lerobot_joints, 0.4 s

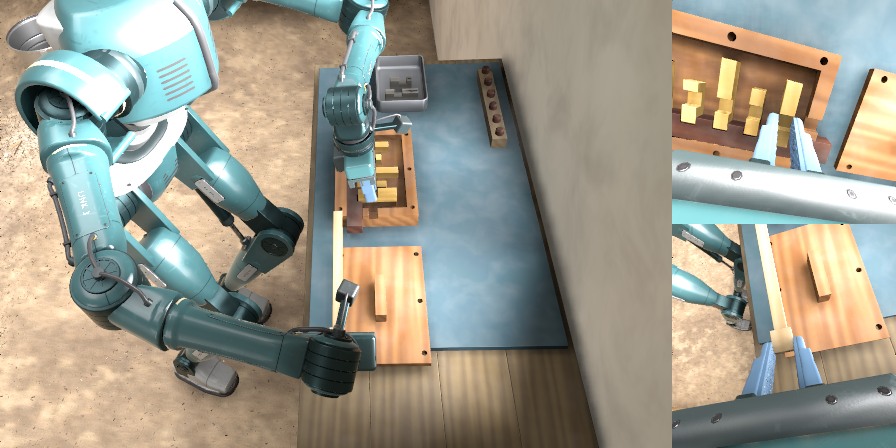R joints 77 51 -77 56 -64 98 -104, 511 -345 890, -21 55 -81, 94 34 -1, 23. L joints 76 10 -83 92 66 -97 99, 454 -15 863, 17 6 -98, 34 -94 0, 15. Torso joints 341. Base. Camera 714 -782 1756, -25 58 -77, 94 34 -5
{"right_j1.pos": 76.7, "right_j2.pos": 51.3, "right_j3.pos": -76.5, "right_j4.pos": 55.7, "right_j5.pos": -63.7, "right_j6.pos": 98.2, "right_j7.pos": -104.0, "right_grip.pos": 21, "left_j1.pos": 76.1, "left_j2.pos": 10.3, "left_j3.pos": -82.6, "left_j4.pos": 92.3, "left_j5.pos": 66.0, "left_j6.pos": -96.8, "left_j7.pos": 99.4, "left_grip.pos": 14, "t1.pos": 341.2, "forward.pos": 0.0, "left.pos": 0.0, "turn_left.pos": 0.0}

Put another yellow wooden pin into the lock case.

{"right_j1.pos": 76.7, "right_j2.pos": 51.4, "right_j3.pos": -76.5, "right_j4.pos": 55.6, "right_j5.pos": -63.7, "right_j6.pos": 98.2, "right_j7.pos": -104.0, "right_grip.pos": 7, "left_j1.pos": 75.2, "left_j2.pos": 10.0, "left_j3.pos": -83.7, "left_j4.pos": 92.8, "left_j5.pos": 64.4, "left_j6.pos": -96.3, "left_j7.pos": 100.5, "left_grip.pos": 6, "t1.pos": 341.2, "forward.pos": 0.0, "left.pos": -0.1, "turn_left.pos": 0.0}
